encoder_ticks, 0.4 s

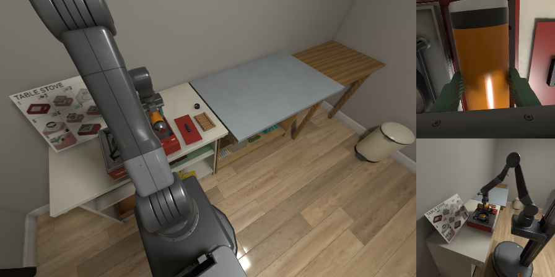R joints 4 41 94 0 45 -4, 520 -96 122, 0 0 -100, 0 -100 0, 56. Torso joints 500. Base. Camera -105 -37 732, 51 -29 -81, -50 -86 0
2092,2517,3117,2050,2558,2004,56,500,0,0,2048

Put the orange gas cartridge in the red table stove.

2090,2547,3128,2046,2512,2009,46,500,0,0,2048
